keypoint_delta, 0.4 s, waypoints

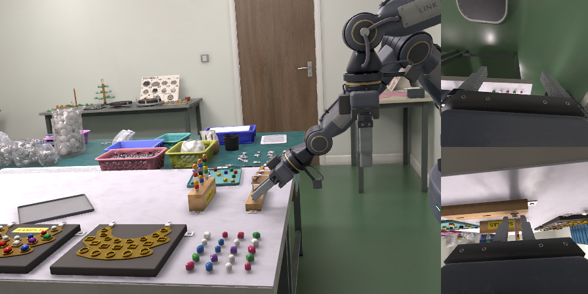R 69 400 1236, -75 64 15, -20 0 -98, 23. L 258 218 873, 0 100 0, -24 0 -97, 110. Base. Camera 1297, -2 21 98, 100 8 0

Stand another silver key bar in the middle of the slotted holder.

R517481529507506502499499504 L500500500501500500501500500 B500500500
